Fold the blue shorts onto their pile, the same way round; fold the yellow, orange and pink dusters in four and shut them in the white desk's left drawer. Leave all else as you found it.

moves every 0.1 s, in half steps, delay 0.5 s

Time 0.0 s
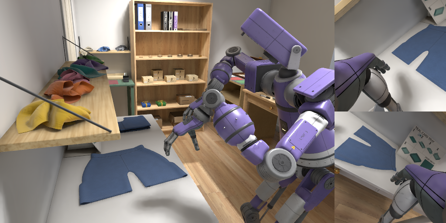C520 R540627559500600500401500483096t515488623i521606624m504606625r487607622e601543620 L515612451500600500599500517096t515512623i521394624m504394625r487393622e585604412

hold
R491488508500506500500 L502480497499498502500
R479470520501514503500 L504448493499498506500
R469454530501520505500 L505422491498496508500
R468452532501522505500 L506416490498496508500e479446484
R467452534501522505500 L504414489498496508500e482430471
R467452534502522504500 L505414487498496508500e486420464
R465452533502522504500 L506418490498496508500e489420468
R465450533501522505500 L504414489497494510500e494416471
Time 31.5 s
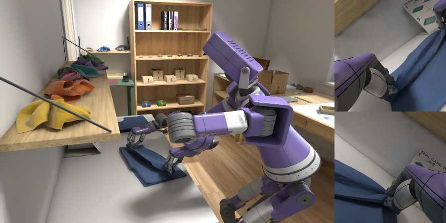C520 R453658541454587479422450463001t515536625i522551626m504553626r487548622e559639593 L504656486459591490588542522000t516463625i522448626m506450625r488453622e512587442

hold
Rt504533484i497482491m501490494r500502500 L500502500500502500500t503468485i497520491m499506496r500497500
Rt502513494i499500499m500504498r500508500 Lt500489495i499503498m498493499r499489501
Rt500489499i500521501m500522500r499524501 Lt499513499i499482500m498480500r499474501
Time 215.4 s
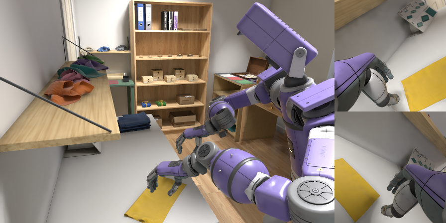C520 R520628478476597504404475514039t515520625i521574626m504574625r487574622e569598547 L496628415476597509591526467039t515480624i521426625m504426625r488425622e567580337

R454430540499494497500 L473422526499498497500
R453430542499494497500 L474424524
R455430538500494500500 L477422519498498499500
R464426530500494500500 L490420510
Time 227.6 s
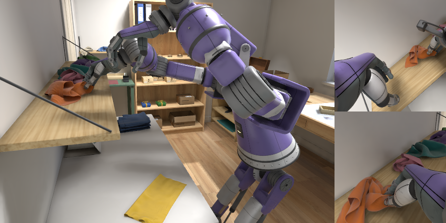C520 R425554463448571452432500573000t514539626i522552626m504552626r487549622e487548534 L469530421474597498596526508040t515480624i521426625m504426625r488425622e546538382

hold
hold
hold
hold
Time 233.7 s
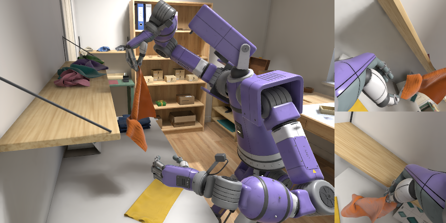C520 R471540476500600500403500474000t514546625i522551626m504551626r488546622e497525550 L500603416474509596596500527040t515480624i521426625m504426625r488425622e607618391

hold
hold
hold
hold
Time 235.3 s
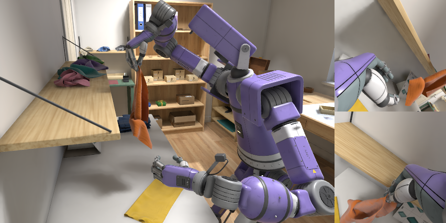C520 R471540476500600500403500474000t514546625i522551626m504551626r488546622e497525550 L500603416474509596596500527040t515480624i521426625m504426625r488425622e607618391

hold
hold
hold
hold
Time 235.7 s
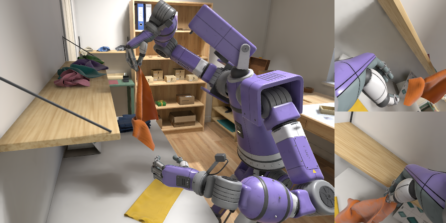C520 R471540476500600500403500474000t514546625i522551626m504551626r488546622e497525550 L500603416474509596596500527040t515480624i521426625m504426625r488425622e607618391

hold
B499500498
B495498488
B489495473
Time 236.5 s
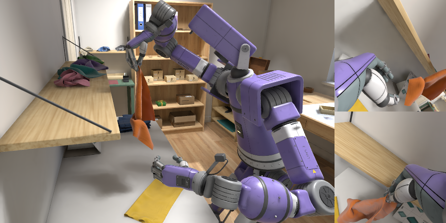C520 R471540477500600500403500475000t514546625i522551626m504551626r488546622e498525552 L500603417475509596597500526040t515480624i521426625m504426625r488425622e607618391

B472489429
B475490436
B480492449
B486494464
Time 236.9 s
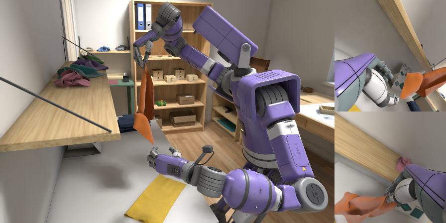C520 R476540498500600500401500487000t514546625i522551626m504551626r488546622e509525565 L497603434487509599599500513040t515480624i521426625m504426625r488425622e601618394

B493497481
hold
hold
hold
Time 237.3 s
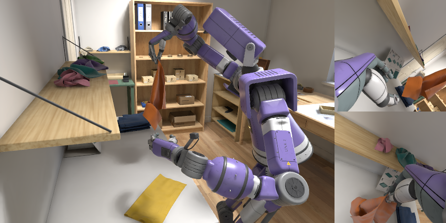C520 R489540526500600500400500506000t514546625i522551626m504551626r488546622e535525586 L498603460506509599600501494040t515480624i521426625m504426625r488425622e591618401

hold
hold
hold
hold
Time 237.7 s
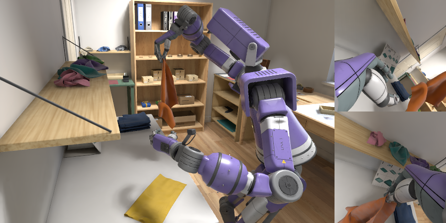C520 R493540532500600500401500511000t514546625i522551626m504551626r488546622e544525592 L498603466511509599599500489040t515480624i521426625m504426625r488425622e588618403

hold
hold
hold
hold
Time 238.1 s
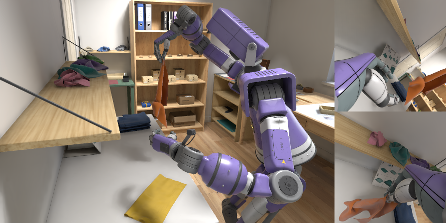C520 R493540532500600500401500511000t514546625i522551626m504551626r488546622e544525592 L498603466511509599599500489040t515480624i521426625m504426625r488425622e588618403

hold
hold
hold
hold
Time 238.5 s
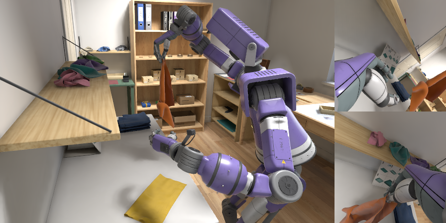C520 R493540532500600500401500511000t514546625i522551626m504551626r488546622e544525592 L498603466511509599599500489040t515480624i521426625m504426625r488425622e588618403

hold
hold
hold
hold
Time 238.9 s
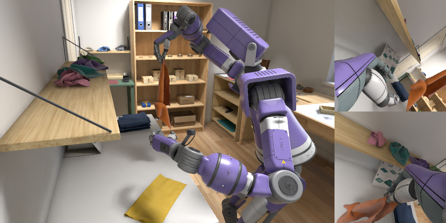C520 R493540532500600500401500511000t514546625i522551626m504551626r488546622e544525592 L498603466511509599599500489040t515480624i521426625m504426625r488425622e588618403

hold
hold
hold
hold
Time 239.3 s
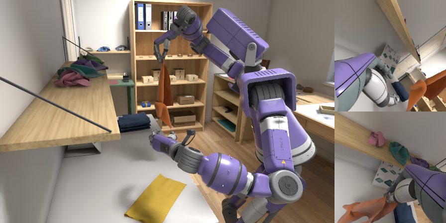C520 R493540532500600500401500511000t514546625i522551626m504551626r488546622e544525592 L498603466511509599599500489040t515480624i521426625m504426625r488425622e588618403

hold
hold
hold
hold
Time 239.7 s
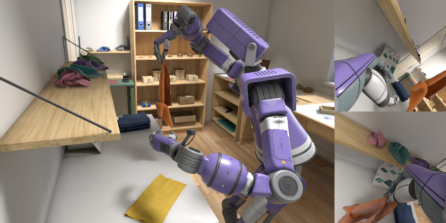C520 R493540532500600500401500511000t514546625i522551626m504551626r488546622e544525592 L498603466511509599599500489040t515480624i521426625m504426625r488425622e588618403

hold
hold
hold
hold
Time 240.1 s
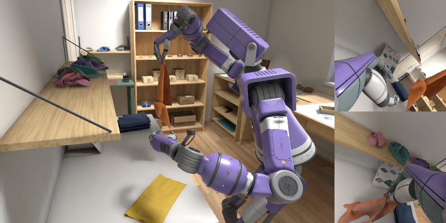C520 R493540532500600500401500511000t514546625i522551626m504551626r488546622e544525592 L498603466511509599599500489040t515480624i521426625m504426625r488425622e588618403

hold
hold
hold
hold
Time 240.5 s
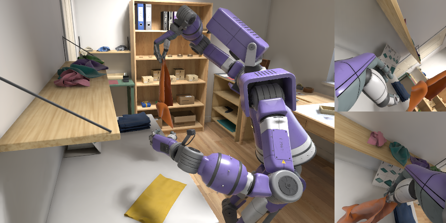C520 R493540532500600500401500511000t514546625i522551626m504551626r488546622e544525592 L498603466511509599599500489040t515480624i521426625m504426625r488425622e588618403

hold
hold
hold
hold
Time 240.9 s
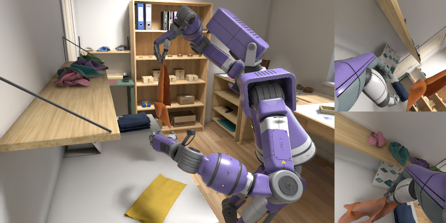C520 R493540532500600500401500511000t514546625i522551626m504551626r488546622e544525592 L498603466511509599599500489040t515480624i521426625m504426625r488425622e588618403

hold
hold
hold
hold
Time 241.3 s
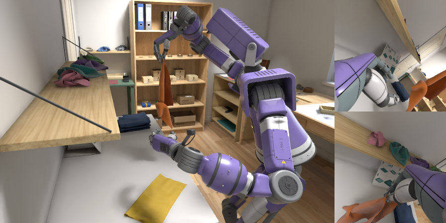C520 R493540532500600500401500511000t514546625i522551626m504551626r488546622e544525592 L498603466511509599599500489040t515480624i521426625m504426625r488425622e588618403

hold
hold
hold
hold
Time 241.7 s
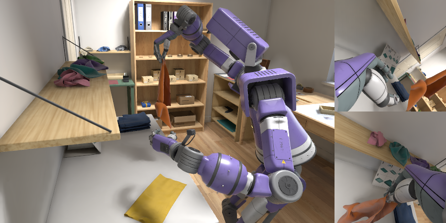C520 R493540532500600500401500511000t514546625i522551626m504551626r488546622e544525592 L498603466511509599599500489040t515480624i521426625m504426625r488425622e588618403

hold
hold
hold
hold
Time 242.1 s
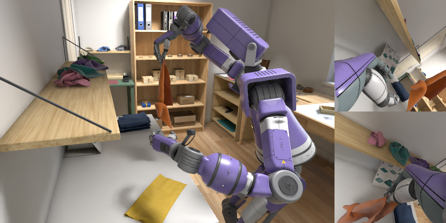C520 R493540532500600500401500511000t514546625i522551626m504551626r488546622e544525592 L498603466511509599599500489040t515480624i521426625m504426625r488425622e588618403

hold
hold
hold
hold
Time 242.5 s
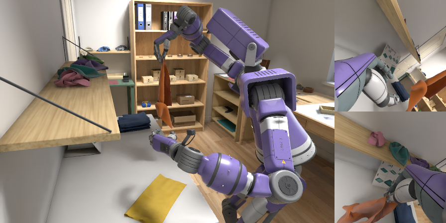C520 R493540532500600500401500511000t514546625i522551626m504551626r488546622e544525592 L498603466511509599599500489040t515480624i521426625m504426625r488425622e588618403

hold
hold
hold
R494500499500506500500 L499492513498498499500t500496500i500502500m500502500r500503500
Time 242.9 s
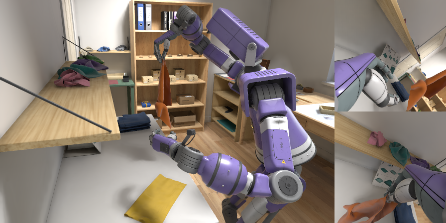C520 R493540532500600500401500511000t514546625i522551626m504551626r488546622e544525592 L498603466511509599599500489040t515480624i521426625m504426625r488425622e588618403

R489500498500512500500e503486490 L497482526497496501500t500495500i500504500m500504500r500505500
R487500499500514500500e505480487 L497476533497496501500m500504500
R487500499500514500500e506482490 L497478533497496501500i500501500m500500501
R487500499500514500500 L495478532496494500500t501488497i500505499m500502499
R488500497500514500500 L495476532496494500500t500498500i500501500m500501500
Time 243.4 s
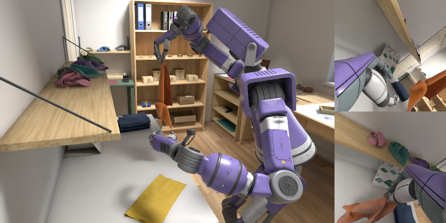C520 R493540532500600500401500511000t514546625i522551626m504551626r488546622e544525592 L498603466511509599599500489040t515480624i521426625m504426625r488425622e588618403

R488500497500514500500 L495478532497494501500t501491498i500505499m500504499
R485500498499514502500 L497476533497494501500t499506502i500499501m500501501
R487500499502514501500 L497478533496494500500
R487500499500514500500 L497478533496496500500t499507501
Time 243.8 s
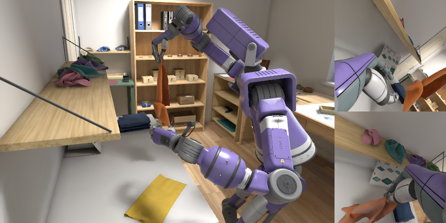C520 R490540532500600500402500521000t514546625i522551626m504551626r488546622e545522590 L497598473508511599600500492032t515476624i521429625m504429625r488430622e586616401

R488500497500514500500 L497478533497496501500t500503500
R485500498500514500500 L497478533497496501500
R487500499502514501500 L495478532496494500500
R487500499500514500500 L495478532496494500500
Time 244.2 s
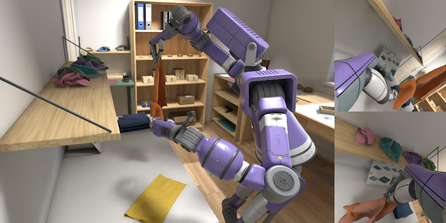C520 R487540532500600500405500530000t514546625i522551626m504551626r488546622e544521587 L496594479504514599600500496024t515471624i521432625m504432625r488430622e583612398

R488500497500514500500 L497478533496494500500
R487500499500514500500 L497478533
R487500499499514502500e501488482 L495476532497494501500
R487500499499512502500e505486484 L495478529497494501500
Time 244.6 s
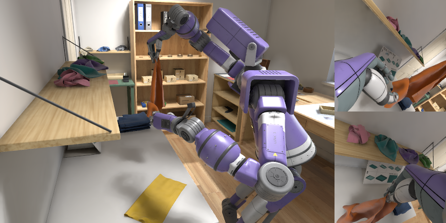C520 R484540532500600501409500540000t514546625i522551626m504550626r488546622e542520582 L495589487500517598600500500030t515476624i521431626m504431626r488430622e575608396

R492498498500508500500 L498486520498496499500
hold
R500500500
L500500500
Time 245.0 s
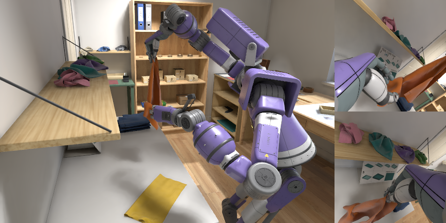C520 R482540531500600500412500548000t514546625i522552626m504550626r488546622e541519579 L495585493497519598600500503030t515476624i521431626m504431626r488430622e571611400

hold
hold
hold
hold
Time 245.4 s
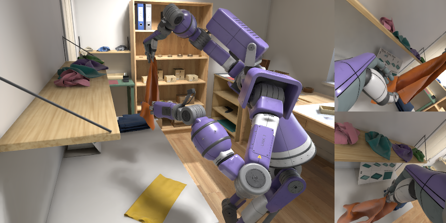C520 R480540531500600500415500552000t514546625i522552626m504550626r488546622e541517577 L494583496495521598600500505030t515476624i521431626m504431626r488430622e565614404

hold
hold
hold
hold
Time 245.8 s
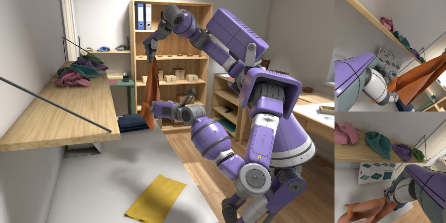C520 R480540531500600500415500552000t514546625i522552626m504550626r488546622e541518577 L494583496495521598600500505030t515476624i521431626m504431626r488430622e565614404

hold
hold
hold
hold
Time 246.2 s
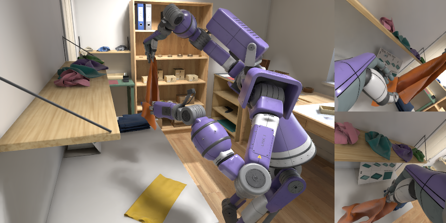C520 R480540531500600500415500552000t514546625i522552626m504550626r488546622e541518577 L494583496495520598600500505030t515476624i521431626m504431626r488430622e565614404

hold
hold
hold
hold
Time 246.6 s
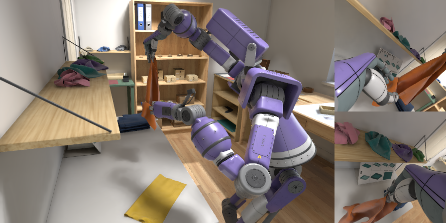C520 R480540531500600500415500552000t514546625i522552626m504550626r488546622e541518577 L494583496495520598600500505030t515476624i521431626m504431626r488430622e565614404

hold
hold
hold
hold
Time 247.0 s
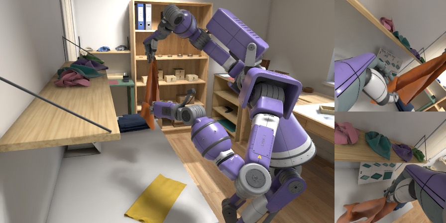C520 R480540531500600500415500552000t514546625i522552626m504550626r488546622e541518577 L494583496495520598600500505030t515476624i521431626m504431626r488430622e565614404

hold
hold
hold
hold
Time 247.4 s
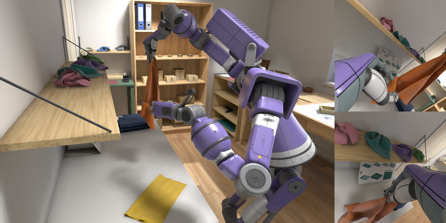C520 R480540531500600500415500552000t514546625i522552626m504550626r488546622e541518577 L494583496495520598600500505030t515476624i521431626m504431626r488430622e565614404

hold
L496502511
L491504523
L489506531
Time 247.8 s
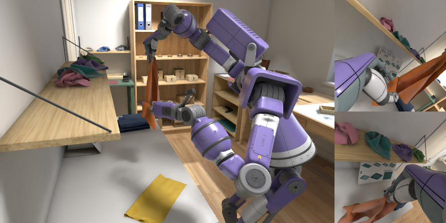C520 R480540531500600500415500552000t514546625i522552626m504550626r488546622e541518577 L494583496495521598600500505030t515476624i521431626m504431626r488430622e565614404

L489508531
L492506530
L490506529
L490506529
L490506529
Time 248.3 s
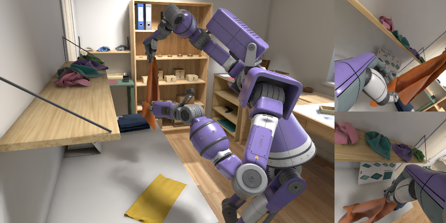C520 R480540531500600500415500552000t514546625i522552626m504550626r488546622e541518577 L493583500495520598600500505030t515476624i521431626m504431626r488430622e563616408

L490506529
L492506530
L495506529
L496506530
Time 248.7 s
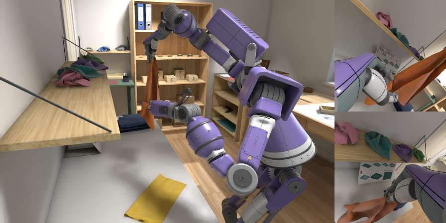C520 R480540531500600500415500552000t514546625i522552626m504550626r488546622e541518577 L491585505495521598600500505030t515476624i521431626m504431626r488430622e560618412

L498506531
L498506531
L499506530
L501506531
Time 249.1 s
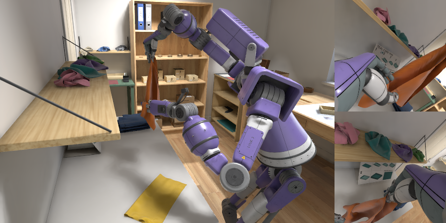C520 R480540531500600500415500552000t514546625i522552626m504550626r488546622e541518577 L489586511495520598600500505030t515476624i521431626m504431626r488430622e556621419

L504506530
L504508530
L502504517
L500502507
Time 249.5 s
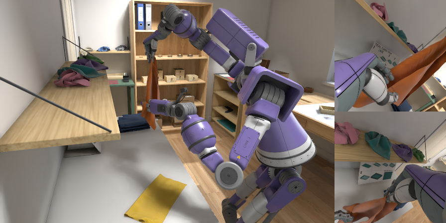C520 R480540531500600500415500552000t514546625i522552626m504550626r488546622e541518577 L489587518495521598600500505030t515476624i521431626m504431626r488430622e554624426

hold
hold
hold
hold
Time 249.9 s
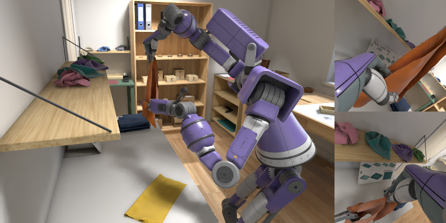C520 R480540531500600500415500552000t514546625i522552626m504550626r488546622e541518577 L489588524495520598600500505030t515476624i521431626m504431626r488430622e553626431

hold
hold
hold
hold
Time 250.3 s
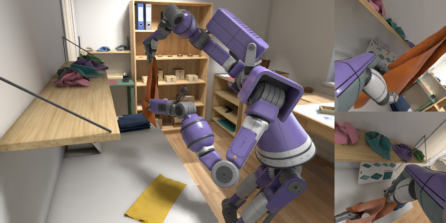C520 R480540531500600500415500552000t514546625i522552626m504550626r488546622e541518577 L489588524495521598600500505030t515476624i521431626m504431626r488430622e553626432

hold
hold
hold
hold
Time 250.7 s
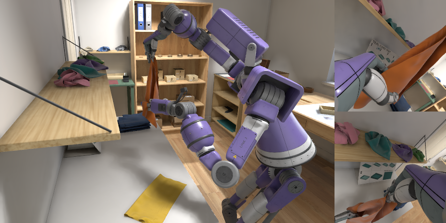C520 R480540531500600500415500552000t514546625i522552626m504550626r488546622e541518577 L489588524495521598600500505030t515476624i521431626m504431626r488430622e553626432

hold
hold
hold
hold
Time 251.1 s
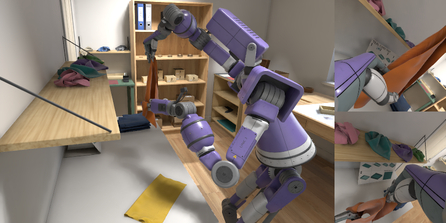C520 R480540531500600500415500552000t514546625i522552626m504550626r488546622e541518577 L489588524495521598600500505030t515476624i521431626m504431626r488430622e553626432

hold
hold
hold
hold
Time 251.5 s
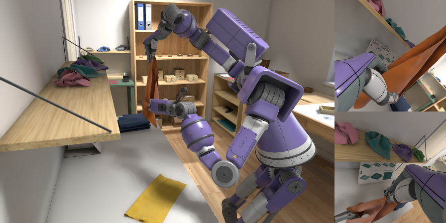C520 R480540531500600500415500552000t514546625i522552626m504550626r488546622e541518577 L489588524495521598600500505030t515476624i521431626m504431626r488430622e553626432

hold
hold
hold
hold
hold
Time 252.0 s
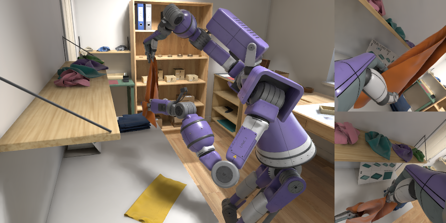C520 R480540531500600500415500552000t514546625i522552626m504550626r488546622e541518577 L489588524495521598600500505030t515476624i521431626m504431626r488430622e553626432

hold
hold
hold
hold
hold
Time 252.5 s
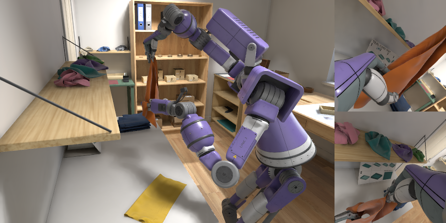C520 R480540531500600500415500552000t514546625i522552626m504550626r488546622e541518577 L489588524495521598600500505030t515476624i521431626m504431626r488430622e553626432

hold
L499500495t500498500i500503500m500503500r500503500
L495500488t500495500i500506500m500506500r500505500
L495502485r500505500
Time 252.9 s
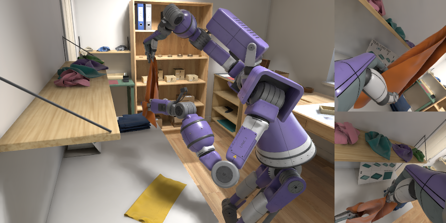C520 R480540531500600500415500552000t514546625i522552626m504550626r488546622e541518577 L489588524495521598600500505030t515476624i521431626m504431626r488430622e553626432

L495502488t500495500i500506500m500506500r500505500
Lt500496500i500506500m500506500r500505500
L499500497t500496500i500506500m500506500r500505500
Lt500496500i500506500m500506500r500506500
Lt500496500i500506500m500506500r500506500
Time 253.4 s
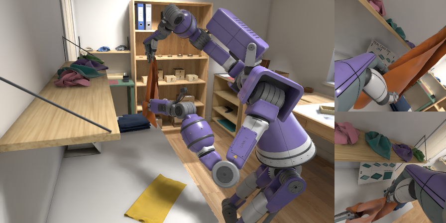C520 R480540531500600500415500552000t514546625i522552626m504550626r488546622e541518577 L489588523495520598600500505026t515474624i521433626m504434626r488432622e553626431

Lt500496500i500506500m500506500r500506500
Lt500496500i500507499m500506499r500506500
Lt500495500i500507499m500506499r500506500
Lt500495500i500506499m500505500r500506500
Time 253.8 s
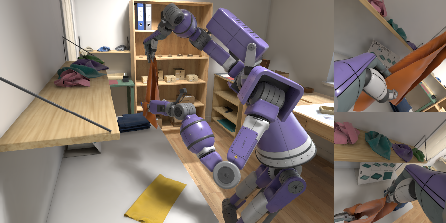C520 R480540531500600500415500552000t514546625i522552626m504550626r488546622e541518577 L488589521495521598600500505013t515468624i521441626m504441626r488439622e554626429

Lt500494500m500504500r500505500
Lt500492499
Lt501488497i499506498m500504498
Lt503474490i498514494m501508496
